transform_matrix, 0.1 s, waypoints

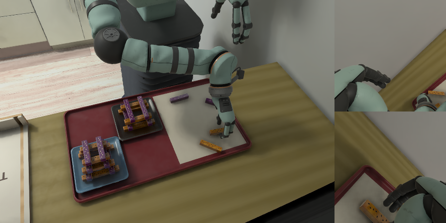R 577 -34 883, 0 0 -100, 98 -21 0, 29, tips 13 18 105, 18 59 106, 3 60 105. L 489 -50 1186, 0 0 -100, -100 0 0, 81, tips 13 10 103, 18 -89 104, 3 -89 105. Camera 858 -378 1497, -53 28 -80, 42 91 5
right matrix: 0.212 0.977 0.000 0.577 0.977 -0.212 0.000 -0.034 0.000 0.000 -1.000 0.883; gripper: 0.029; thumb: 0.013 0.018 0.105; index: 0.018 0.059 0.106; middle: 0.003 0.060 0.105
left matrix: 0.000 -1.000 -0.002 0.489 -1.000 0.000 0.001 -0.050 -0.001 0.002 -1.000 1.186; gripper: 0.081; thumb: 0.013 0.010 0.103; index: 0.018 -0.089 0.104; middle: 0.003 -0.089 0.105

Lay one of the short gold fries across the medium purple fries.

right matrix: 0.212 0.977 0.000 0.577 0.977 -0.212 0.000 -0.034 0.000 0.000 -1.000 0.869; gripper: 0.016; thumb: 0.013 0.027 0.103; index: 0.018 0.052 0.105; middle: 0.003 0.053 0.105
left matrix: 0.000 -1.000 -0.001 0.490 -1.000 0.000 0.001 -0.050 -0.001 0.001 -1.000 1.186
